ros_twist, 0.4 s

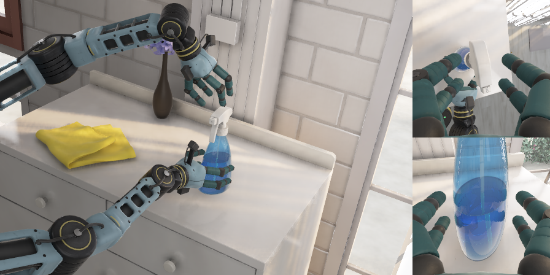R 708 205 75, 81 54 -22, 56 -83 0, 84, tips 19 -50 131, 19 50 131, -19 51 131, -19 -52 131. L 693 212 280, 53 -1 -85, 56 -75 35, 48, tips 19 32 131, 19 -32 131, -19 -32 131, -19 32 131. Camera 307 -938 862, 27 82 -50, 96 -26 9

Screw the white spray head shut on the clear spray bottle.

right_twist: {linear: {x: -0.102, y: -0.071, z: 0.028}, angular: {x: 0.00, y: 0.00, z: 0.00}}
right_gripper: {position: 0.097}
right_thumb: {thumb_x: 0.000, thumb_y: 0.004, thumb_z: 0.003}
right_index: {index_x: 0.000, index_y: -0.005, index_z: 0.003}
right_middle: {middle_x: 0.000, middle_y: -0.010, middle_z: 0.003}
right_ring: {ring_x: 0.000, ring_y: 0.006, ring_z: 0.003}
left_twist: {linear: {x: -0.093, y: 0.006, z: 0.050}, angular: {x: 0.00, y: 0.00, z: 0.00}}
left_gripper: {position: 0.048}
left_thumb: {thumb_x: 0.000, thumb_y: 0.000, thumb_z: 0.000}
left_index: {index_x: 0.000, index_y: 0.000, index_z: 0.000}
left_middle: {middle_x: 0.000, middle_y: 0.000, middle_z: 0.000}
left_ring: {ring_x: 0.000, ring_y: 0.000, ring_z: 0.000}
